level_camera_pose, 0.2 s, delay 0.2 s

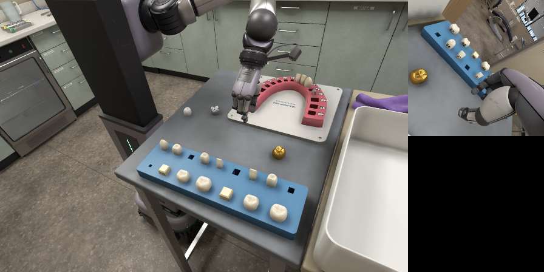R 64 373 476, 0 100 1, -53 1 -85, 18, tips 13 18 105, 12 60 105, 5 37 62, -8 34 55. Base. Camera 477, -9 67 74, 99 13 0
R516593369500600501447501415018t500500500i500500500m500500500r500500500 B500500500

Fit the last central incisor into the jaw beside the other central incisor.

R499597348500600500451500413018
